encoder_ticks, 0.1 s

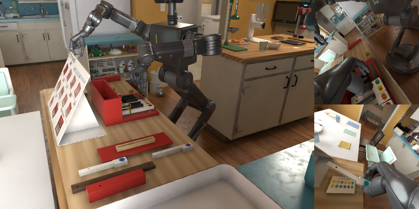R joints 129 35 -116 96 79 -75 99, 576 -190 1078, 11 14 -98, 82 -58 1, 19, tips 16 29 126, 22 62 126, 3 63 125, -10 40 66, -21 39 60. L joints 110 54 -109 85 138 -80 -81, 455 253 976, -4 0 -100, 26 96 -1, 31, tips 15 -24 124, 24 -70 126, 6 -70 125, -10 -40 66, -21 -39 59. Torso joints 262. Base. Camera 1155 1173 1416, -59 -69 -42, -76 65 1
3515,2450,723,3139,2949,1194,3169,19,16,29,126,22,62,126,3,63,125,-10,40,66,-21,39,60,3303,2663,804,3016,3614,1141,1130,31,15,-24,124,24,-70,126,6,-70,125,-10,-40,66,-21,-39,59,262,0,0,2048

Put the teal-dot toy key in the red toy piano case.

3555,2445,727,3153,2987,1169,3167,3,18,53,118,21,48,120,4,56,122,-10,40,66,-21,39,60,3303,2662,804,3015,3614,1141,1130,31,15,-24,124,23,-70,126,6,-70,125,-10,-41,66,-21,-39,59,263,0,0,2048
